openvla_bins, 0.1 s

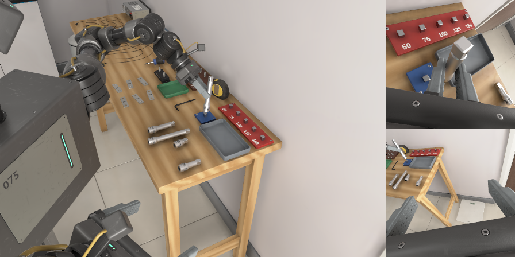R -51 156 494, 55 -9 83, 77 46 -45, 110. L 48 -116 1102, 64 75 14, -24 37 -90, 16. Camera 1525, 0 -77 -64

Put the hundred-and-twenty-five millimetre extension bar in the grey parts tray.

128 128 128 128 128 128 255 129 130 126 117 118 129 0
